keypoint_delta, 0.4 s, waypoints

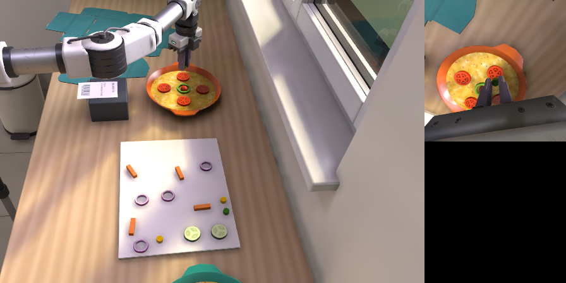R -23 739 1072, 0 100 -1, 60 1 80, 15. Base. Camera 815, 7 71 70, 100 -10 0

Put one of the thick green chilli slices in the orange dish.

R500517500503500503498500496 B500500500
